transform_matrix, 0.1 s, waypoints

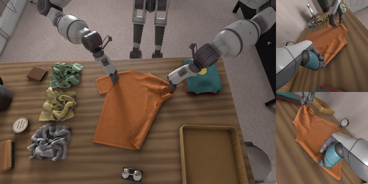R 518 -138 801, 0 0 -100, 76 65 0, 26, tips 22 35 153, 30 83 154, 6 81 154. L 542 241 848, -1 0 -100, -59 81 1, 0, tips 20 -54 153, 30 -63 155, 4 -61 153. Base. Camera 964 157 1641, -39 -13 -91, -19 98 -6
right matrix: -0.651 0.759 -0.001 0.518 0.759 0.651 0.000 -0.138 0.001 -0.001 -1.000 0.801; gripper: 0.026; thumb: 0.022 0.035 0.153; index: 0.030 0.083 0.154; middle: 0.006 0.081 0.154
left matrix: -0.811 -0.585 -0.014 0.542 -0.586 0.811 0.001 0.241 0.011 0.009 -1.000 0.848; gripper: 0.000; thumb: 0.020 -0.054 0.153; index: 0.030 -0.063 0.155; middle: 0.004 -0.061 0.153
base: 0.000 0.000 0.000

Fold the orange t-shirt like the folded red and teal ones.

right matrix: -0.651 0.759 -0.002 0.518 0.759 0.651 -0.001 -0.138 0.001 -0.003 -1.000 0.801; thumb: 0.022 0.036 0.152; index: 0.030 0.084 0.154; middle: 0.006 0.082 0.154
left matrix: -0.807 -0.591 -0.010 0.533 -0.591 0.807 -0.007 0.253 0.012 0.001 -1.000 0.823; thumb: 0.026 -0.091 0.135; index: 0.028 -0.036 0.142; middle: 0.007 -0.051 0.148
